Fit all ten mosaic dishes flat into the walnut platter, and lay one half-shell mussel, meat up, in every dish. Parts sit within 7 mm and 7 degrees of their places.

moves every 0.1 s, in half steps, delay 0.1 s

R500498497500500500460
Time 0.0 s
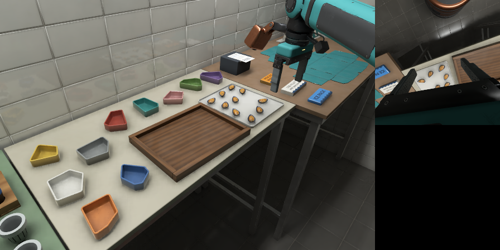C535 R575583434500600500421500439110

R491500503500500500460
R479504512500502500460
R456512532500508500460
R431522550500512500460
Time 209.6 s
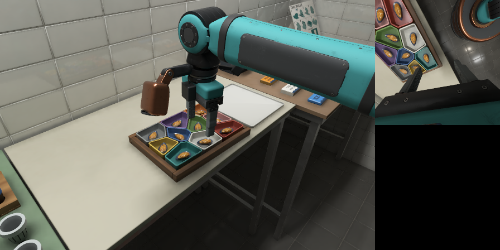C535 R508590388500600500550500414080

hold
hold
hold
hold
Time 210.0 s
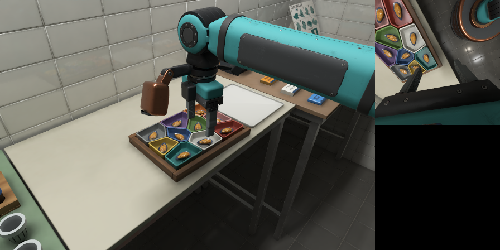C535 R508590388500600500550500414080

hold
hold
hold
hold
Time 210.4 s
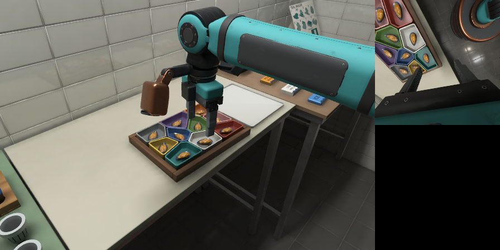C535 R508590388500600500550500414080

done
